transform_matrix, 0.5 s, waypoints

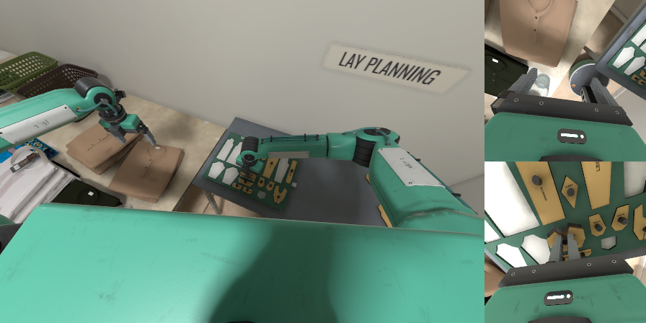R 478 2 49, 1 0 -100, -47 -88 -1, 11. L 486 439 249, 0 0 -100, 0 -100 0, 110. Base. Camera 124 8 746, 51 3 -86, 7 -100 0
right matrix: 0.884 -0.467 0.010 0.478 -0.467 -0.884 0.005 0.002 0.007 -0.009 -1.000 0.049; gripper: 0.011
left matrix: 1.000 0.001 -0.001 0.486 0.001 -1.000 -0.001 0.439 -0.001 0.001 -1.000 0.249; gripper: 0.110
base: 0.000 0.000 0.000

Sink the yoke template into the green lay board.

right matrix: 0.884 -0.467 0.013 0.480 -0.468 -0.884 0.008 0.004 0.008 -0.013 -1.000 0.038; gripper: 0.000
left matrix: 1.000 0.001 -0.001 0.486 0.001 -1.000 -0.001 0.438 -0.001 0.001 -1.000 0.249
